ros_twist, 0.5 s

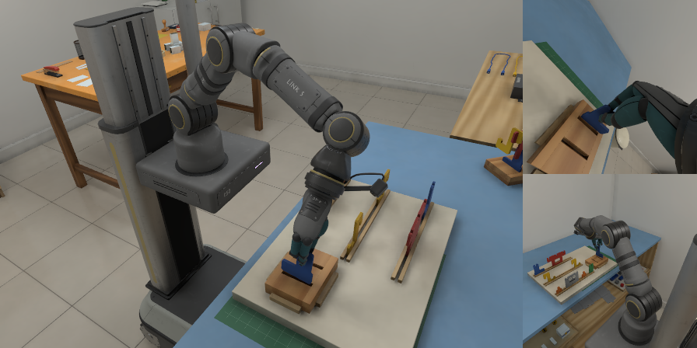R 511 -250 111, -12 -4 -99, -4 -100 5, 0, tips 13 33 105, 14 46 106, 5 38 55. Base. Camera 707 -646 586, -47 68 -56, 84 54 -5

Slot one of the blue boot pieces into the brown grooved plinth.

twist: {linear: {x: 0.002, y: 0.003, z: -0.017}, angular: {x: 0.00, y: 0.02, z: 0.02}}
gripper: {position: 0.000}
thumb: {thumb_x: 0.000, thumb_y: 0.000, thumb_z: 0.000}
index: {index_x: 0.000, index_y: 0.000, index_z: 0.000}
middle: {middle_x: 0.000, middle_y: 0.000, middle_z: 0.000}
cmd_vel: {linear: {x: 0.000, y: 0.000}, angular: {z: 0.000}}
